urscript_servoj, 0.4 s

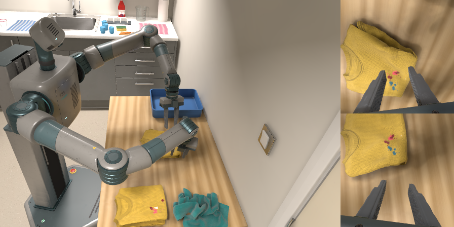R joints 87 23 -87 77 -77 80 -37, 682 -43 891, -10 32 -94, 99 1 -10, 48. L joints 113 39 -126 107 -74 50 3, 613 174 885, 9 -26 -96, 81 58 -8, 49. Torso joints 633. Base. Camera 704 -914 1798, -7 79 -61, 98 16 8
servoj([1.5199, 0.4036, -1.5097, 1.3386, -1.3490, 1.3954, -0.6477]) # right
rq_move(159) # right
servoj([1.9723, 0.6863, -2.1909, 1.8600, -1.2850, 0.8801, 0.0485]) # left
rq_move(158) # left
set_torso([0.633])
set_base([0.000, 0.000, 0.0000])

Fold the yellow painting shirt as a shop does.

servoj([1.5231, 0.4981, -1.5084, 1.3980, -1.3167, 1.3975, -0.4379]) # right
servoj([1.9993, 0.5980, -2.2115, 1.8875, -1.2788, 0.8563, 0.4202]) # left
set_base([0.000, 0.000, -0.0001])
